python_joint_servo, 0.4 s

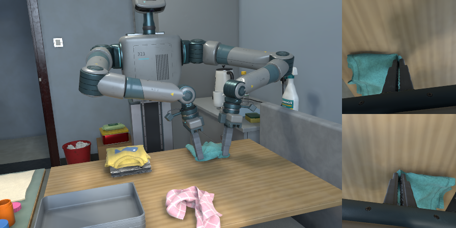R joints 82 10 -101 98 80 -67 1, 528 99 21, 0 19 -98, -100 0 0, 7. L joints 78 49 -96 115 80 -70 -24, 528 205 22, 0 -18 -98, 100 0 0, 5. Torso joints 679. Base. Camera 1679 -246 478, -95 20 -23, 21 98 -5
right.servo_j([1.433, 0.172, -1.771, 1.716, 1.393, -1.176, 0.010])
right.gripper.move(0.007)
left.servo_j([1.359, 0.859, -1.677, 2.005, 1.396, -1.223, -0.412])
left.gripper.move(0.005)
torso.move(0.679)
base.move(0.000, 0.000, 0.000)

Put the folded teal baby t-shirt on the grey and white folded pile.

right.servo_j([1.475, 0.182, -1.741, 1.768, 1.428, -1.213, 0.040])
right.gripper.move(0.006)
left.servo_j([1.403, 0.875, -1.655, 2.050, 1.444, -1.274, -0.391])
left.gripper.move(0.000)
